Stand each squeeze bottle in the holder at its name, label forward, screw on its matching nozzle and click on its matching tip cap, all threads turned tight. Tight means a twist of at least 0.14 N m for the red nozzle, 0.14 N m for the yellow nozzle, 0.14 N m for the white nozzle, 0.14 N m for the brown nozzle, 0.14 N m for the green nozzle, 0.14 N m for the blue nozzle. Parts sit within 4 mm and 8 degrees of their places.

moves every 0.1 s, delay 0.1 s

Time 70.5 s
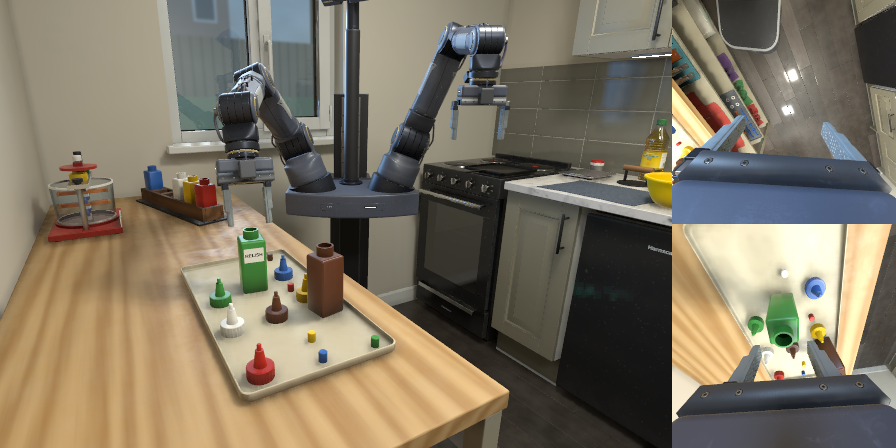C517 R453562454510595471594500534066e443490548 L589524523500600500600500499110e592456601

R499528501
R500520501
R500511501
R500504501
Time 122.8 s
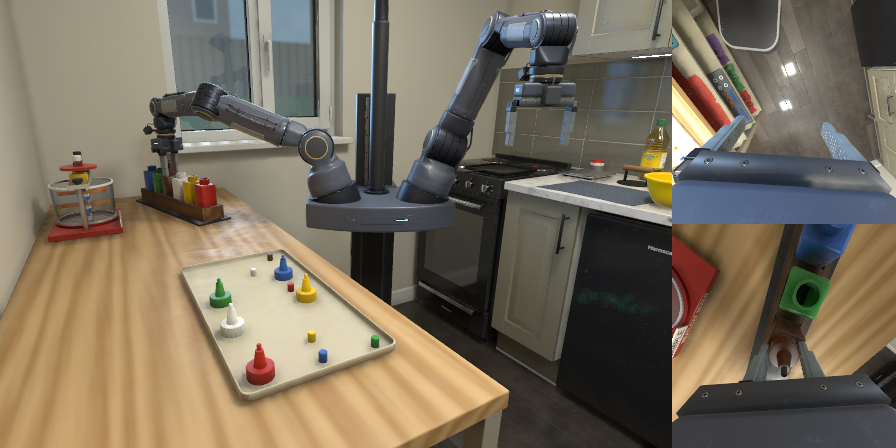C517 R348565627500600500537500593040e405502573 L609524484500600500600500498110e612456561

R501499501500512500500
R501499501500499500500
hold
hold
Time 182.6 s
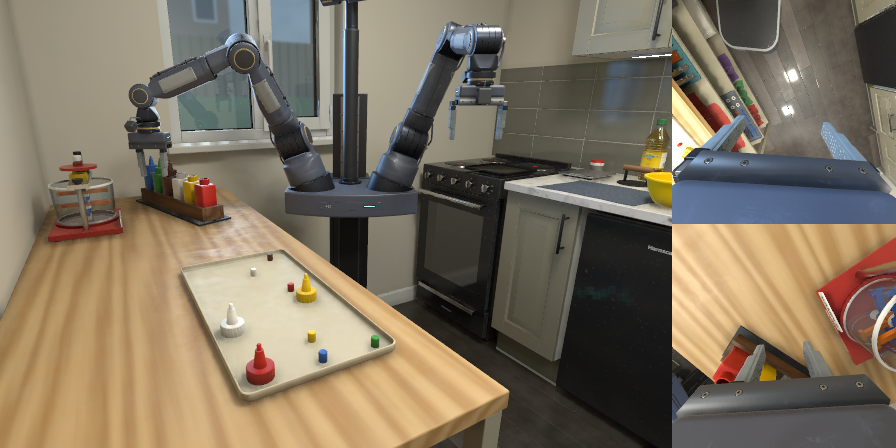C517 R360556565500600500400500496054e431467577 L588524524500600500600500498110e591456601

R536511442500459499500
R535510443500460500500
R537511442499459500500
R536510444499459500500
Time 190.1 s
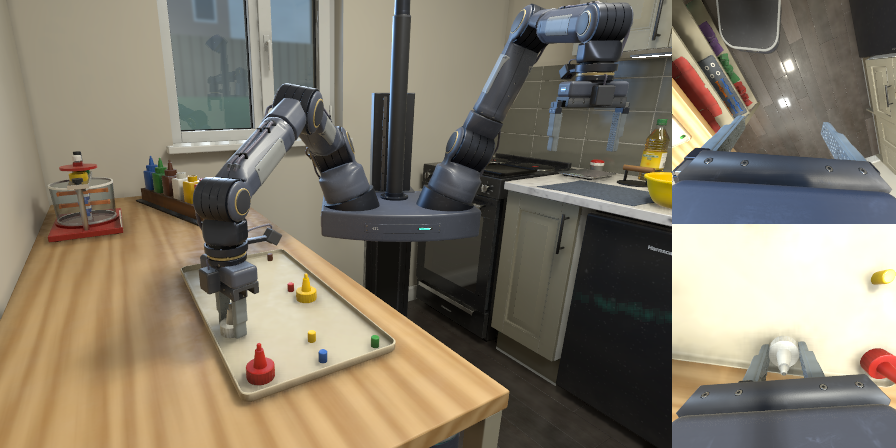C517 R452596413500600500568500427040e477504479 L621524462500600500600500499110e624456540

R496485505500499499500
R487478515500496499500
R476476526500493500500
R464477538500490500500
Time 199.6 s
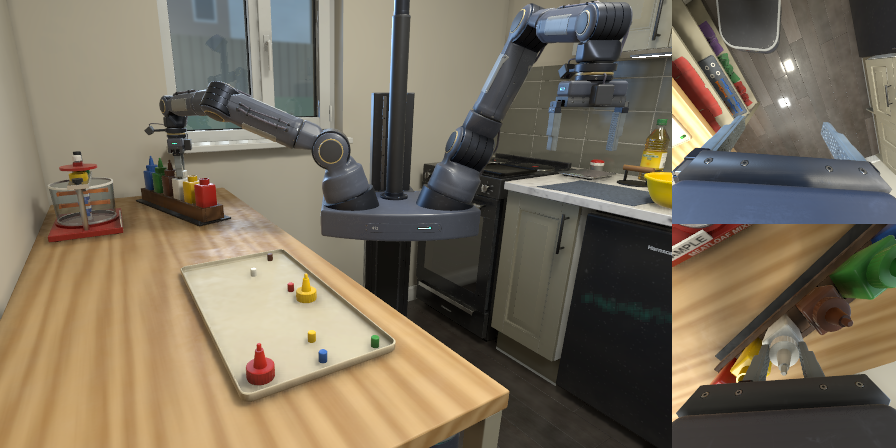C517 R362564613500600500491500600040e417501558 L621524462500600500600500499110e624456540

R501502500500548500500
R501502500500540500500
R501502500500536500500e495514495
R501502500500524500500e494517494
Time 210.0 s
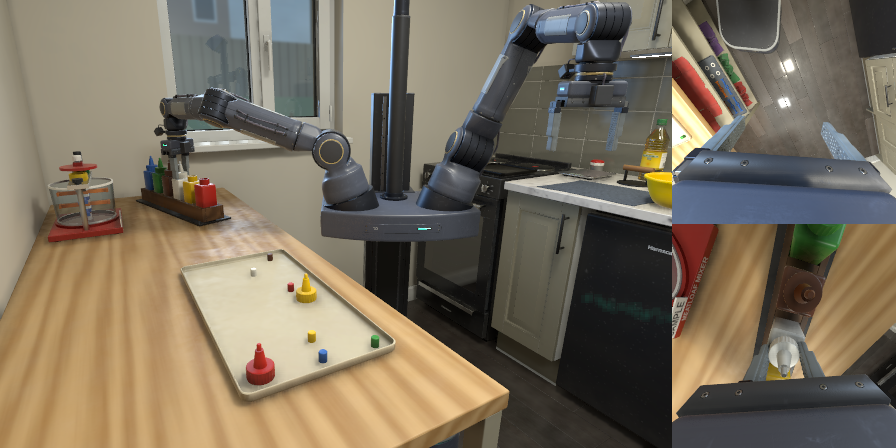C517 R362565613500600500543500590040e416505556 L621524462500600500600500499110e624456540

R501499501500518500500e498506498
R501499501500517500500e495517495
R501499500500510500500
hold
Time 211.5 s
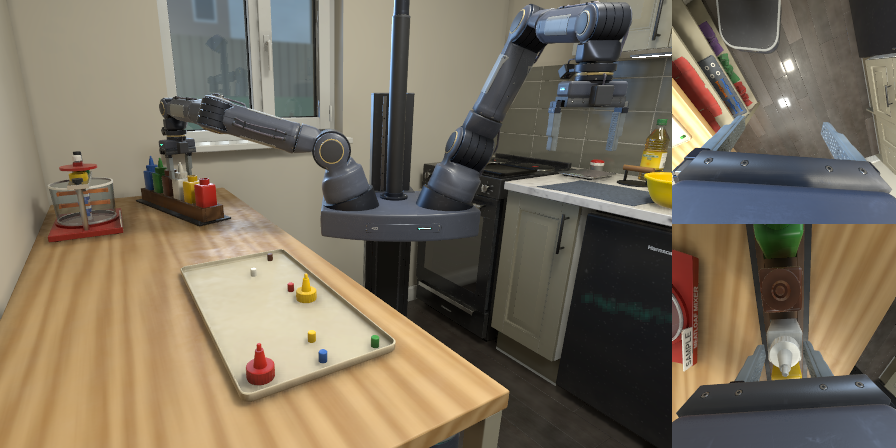C517 R362565613500600500566500575054e414510555 L621524462500600500600500499110e624456540

hold
hold
R502492500500496501500
R502484500500491501500
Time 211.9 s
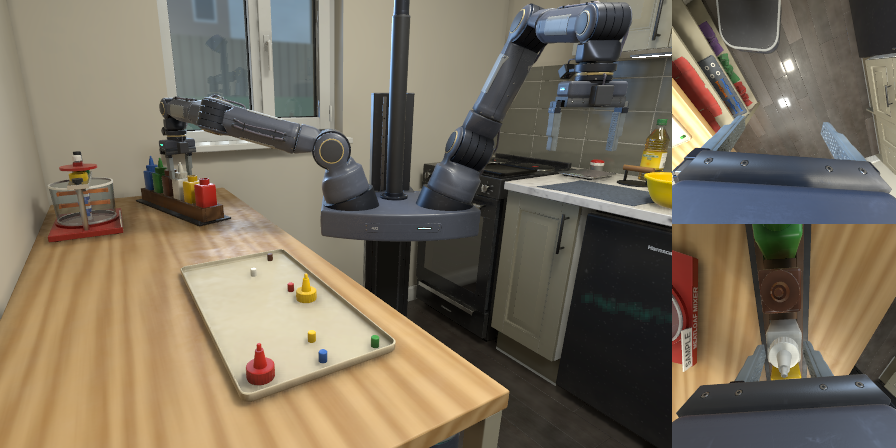C517 R362565614500600500566500575054e414511555 L621524462500600500600500499110e624456540

R501470500500488500500
R501462500500488499500
R501463495500487500500
R501473487499487500500
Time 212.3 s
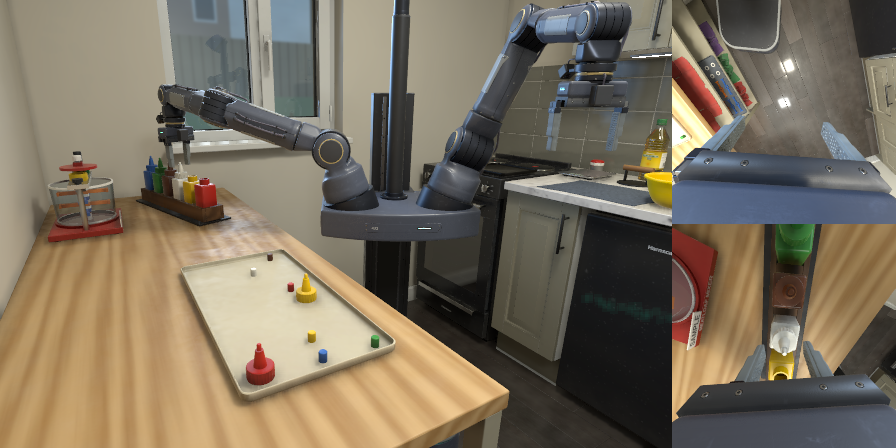C517 R362553613500600500553499585054e415505556 L621524462500600500600500499110e624456540

R500485473499487500500e505491482
R500493459500486500500e506492467
R501500444500484500500e510491453
R503503437500482500500e516488449
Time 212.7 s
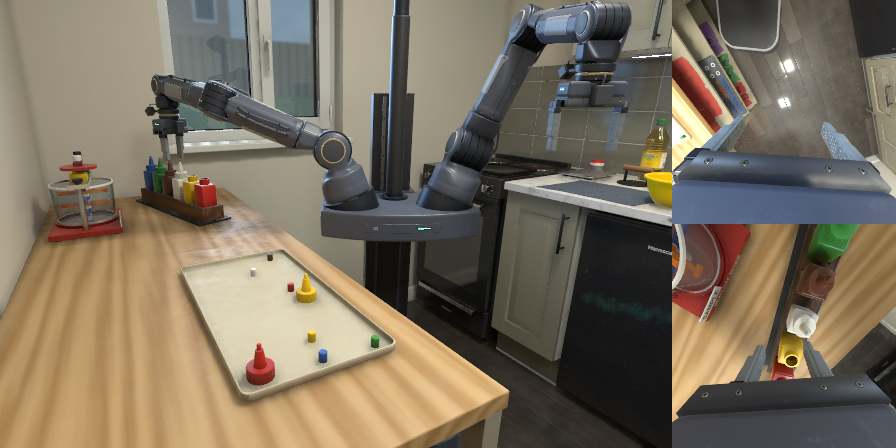C517 R362548600500600500535500594054e418501549 L621524462500600500600500499110e624456540

R505505432500480500500e520488448
R507506431500480500500e522490451
R508507432500475500500e525490455
R510508432500470500500e528490458
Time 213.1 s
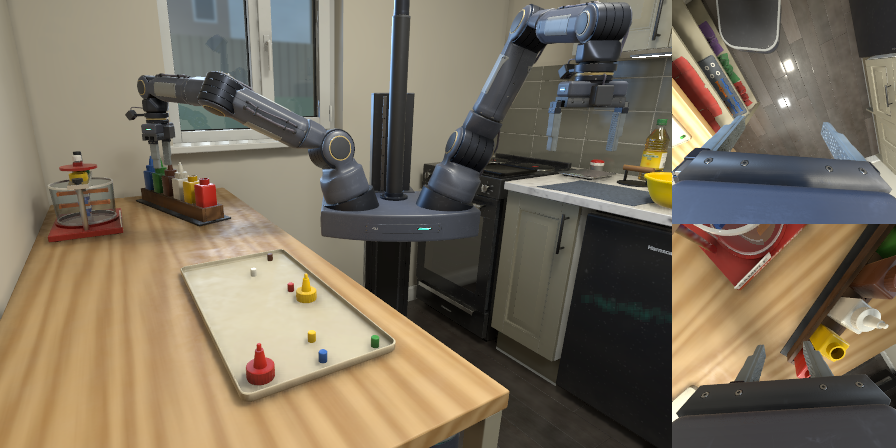C517 R363550572500600500508500600054e425496529 L621524462500600500600500499110e624456540

R514508434500467500500e530488463
R517508434499466500500e532489465
R521508436499465500500e534489468
R524508436500464499500
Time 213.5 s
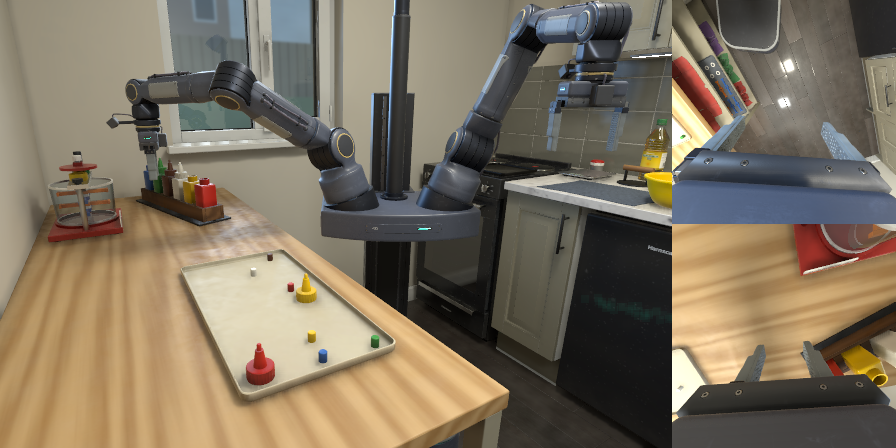C517 R368554545500600500461500592054e437491512 L621524462500600500600500499110e624456540

R527508437500464499500
R529509438500464500500
R531509441500464500500e538491480
R535509441500463500500e538493482
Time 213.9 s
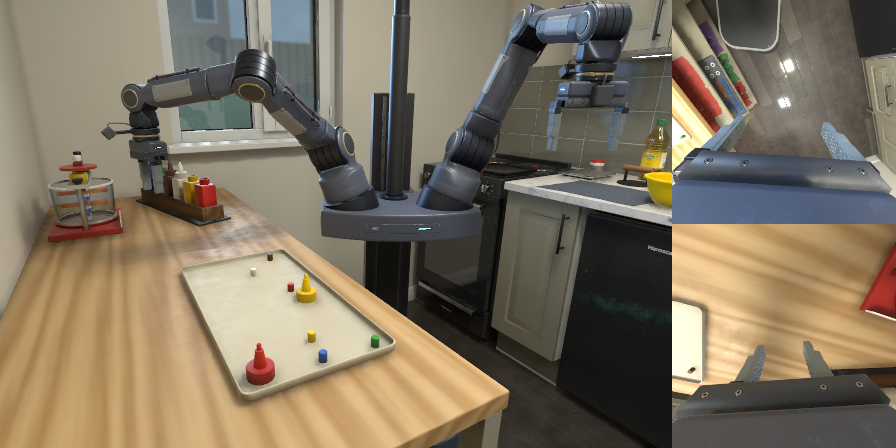C517 R378558518500600500421500561054e452487501 L621524462500600500600500499110e624456540

R539509443500462500500e539491485
R542508447499463500500e538490490
R546508451499464499500
R549509454500464499500
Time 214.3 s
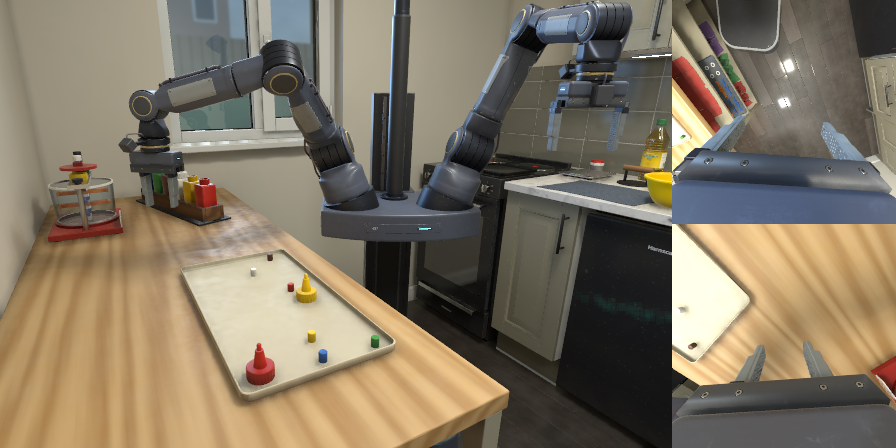C517 R394562495500600500401500512054e468483495 L621524462500600500600500499110e624456540

R552509454500463500500
R552509457500464500500
R555508458500464500500e537493500
R556508463500465500500e535495501
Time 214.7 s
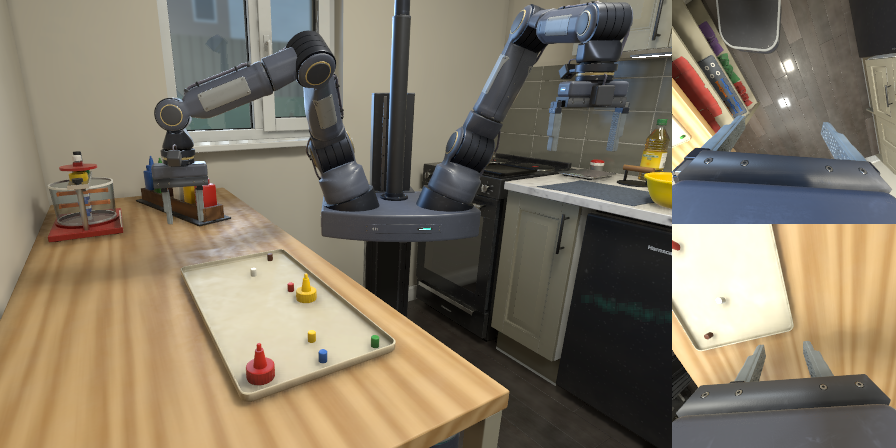C517 R415566475500600500408500460054e484478494 L621524462500600500600500499110e624456540

R559508466500466499500e535494504
R562508468500466499500e534494506
R562507472499468500500e533494508
R565508475499468500500e532496509
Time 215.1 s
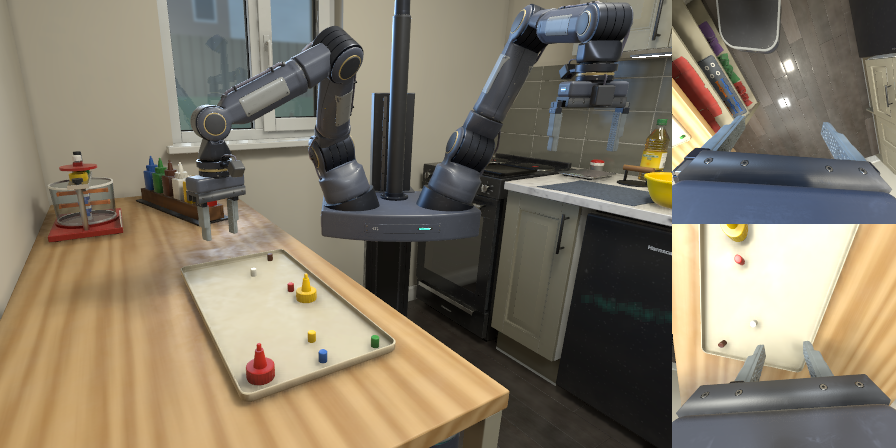C517 R439569461500600501438500422054e498476495 L621524462500600500600500499110e624456540

R563508478500469499500e529498509
R563507477500470499500
R559507479500472500500
R551506482500475500500
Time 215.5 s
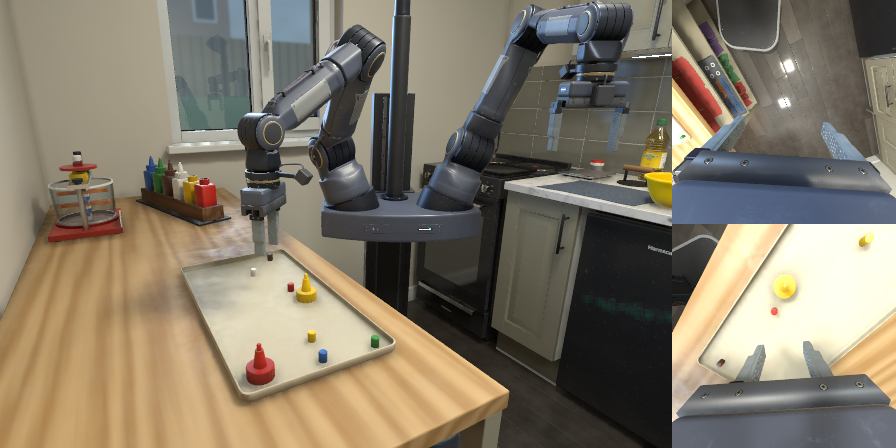C517 R462572451500600500472500404054e511475499 L622524462500600500600500499110e624456540

R542507485500479499500
R532507489500485499500
R519508494500491500500
R509508498499496500500
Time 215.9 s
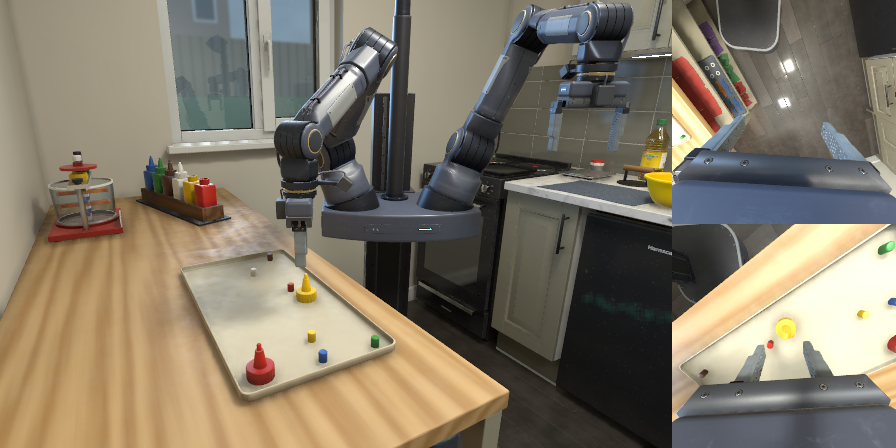C517 R481576444500600501504501400054e517476500 L622524462500600500600500499110e624456540

R502506500
R499502501500500499500
R499500501
R499499501500500500500
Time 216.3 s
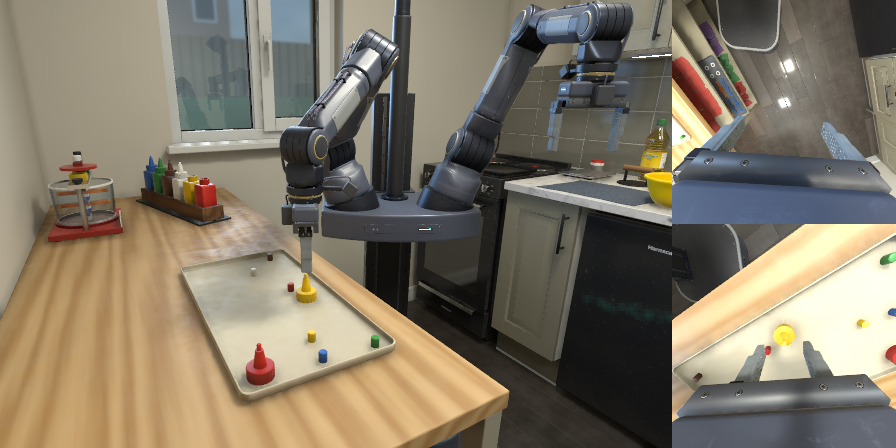C517 R482578443500600500506500400054e518477499 L622524462500600500600500499110e624456540

hold
Re492496500
Re480490502
Re472487503
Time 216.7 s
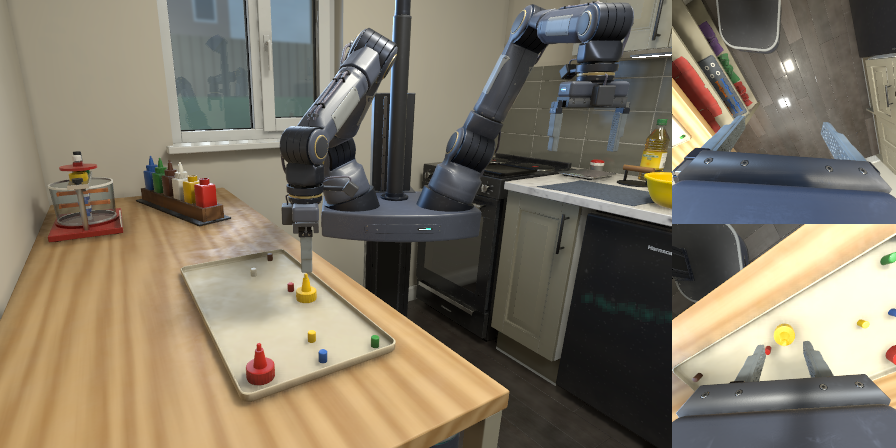C517 R482578443500600500506500400054e517476499 L622524462500600500600500499110e624456540

Re471489503
Re471490503
Re473493503
hold
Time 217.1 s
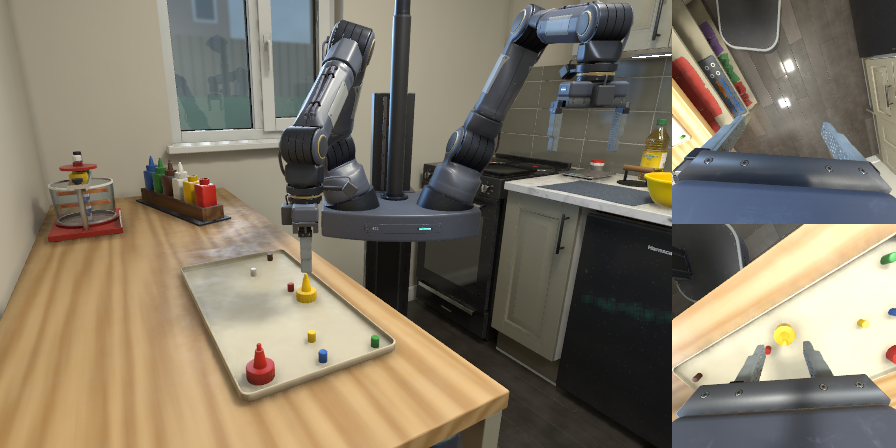C517 R482578443500600500506500400054e506471501 L622524462500600500600500499110e624456540

hold
hold
hold
R499505501
R499512501
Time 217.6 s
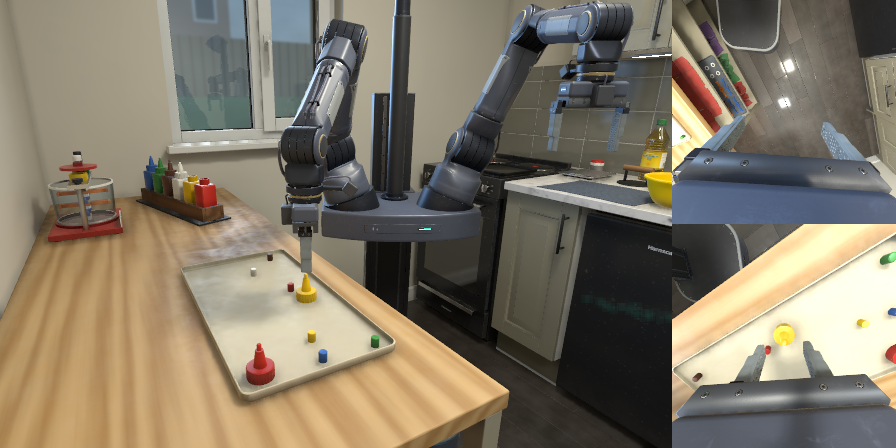C517 R482578443500600500506500400054e502470502 L622524462500600500600500499110e624456540

R499523501
R499530501
R499531501
R499527501
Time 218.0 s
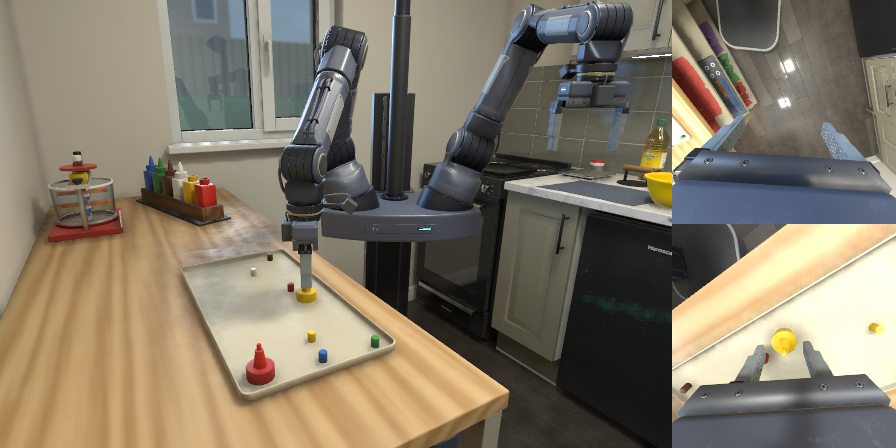C517 R482588443500600500506500400054e502474497 L622524462500600500600500499110e624456540

R500519501
R500512501
hold
R499501501
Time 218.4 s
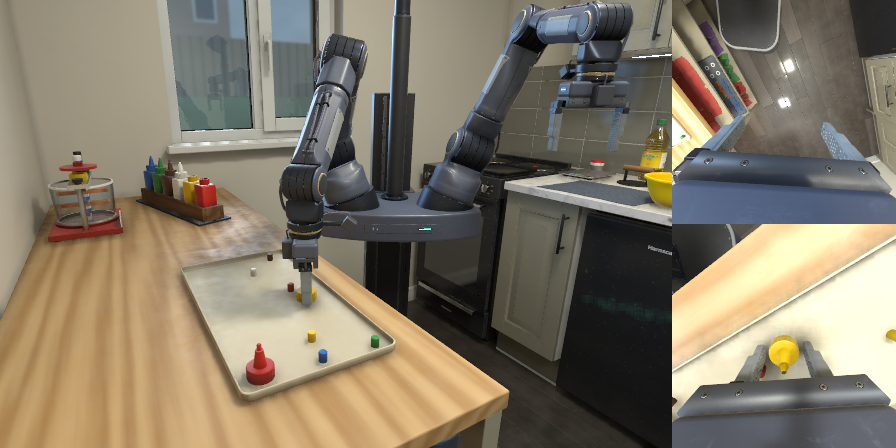C517 R482596443500600500506500400054e501479493 L622524462500600500600500499110e624456540

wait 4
R499499501
R498499501
hold
hold
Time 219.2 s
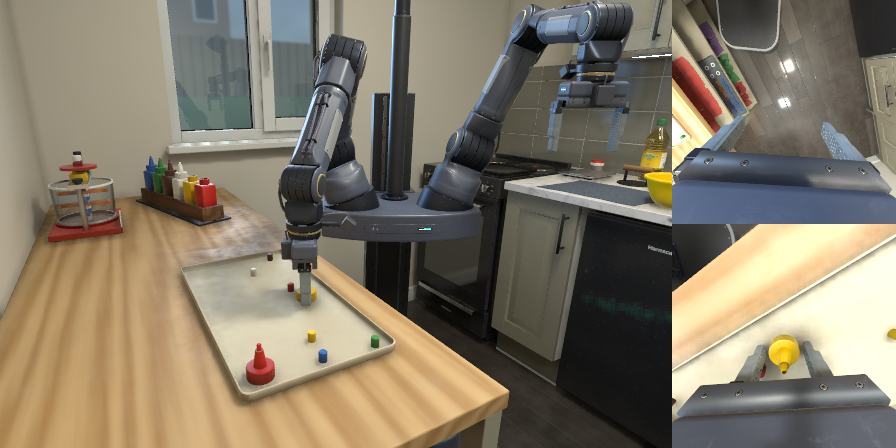C517 R481596443500600500506500400054e501479493 L622524462500600500600500499110e624456540

hold
R500500501500500500477
hold
hold
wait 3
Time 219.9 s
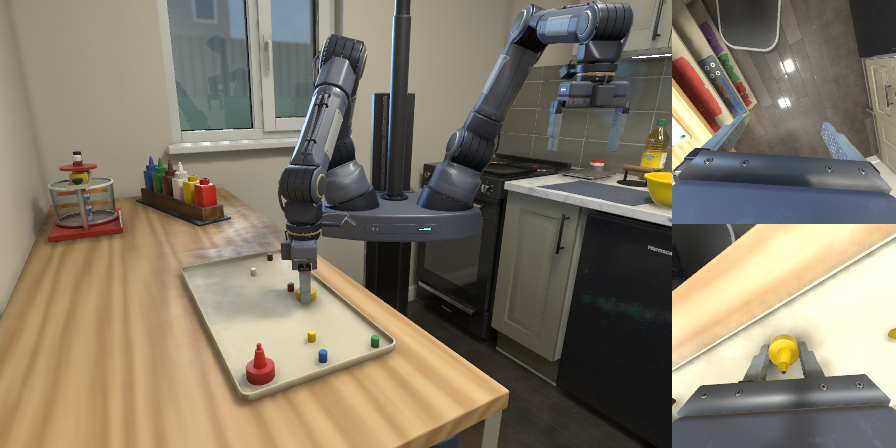C517 R481596443500600500506500400040e501479493 L622524462500600500600500499110e624456540

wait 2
R500492501
R498485502499499500500
R489478505499497500500
R478478509500494500500
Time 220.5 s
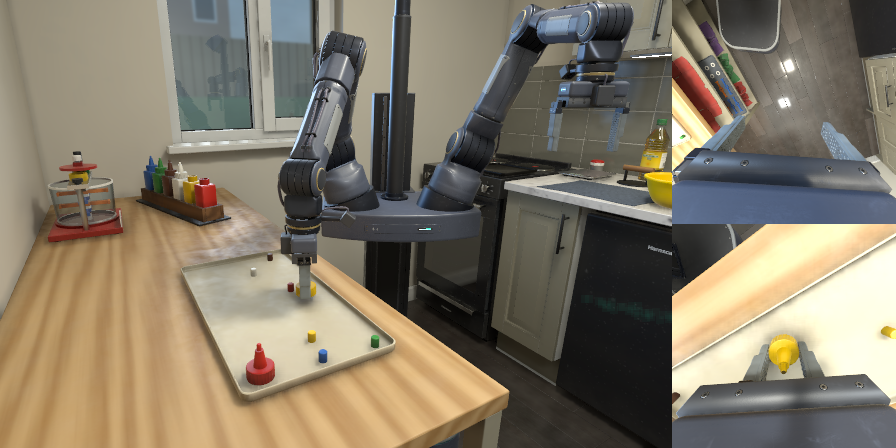C517 R481592444500600500507500400040e501477494 L622524462500600500600500499110e624456540

R461480515500489500500
R448485521500484500500
R439487525500481500500
R437487525501481500500
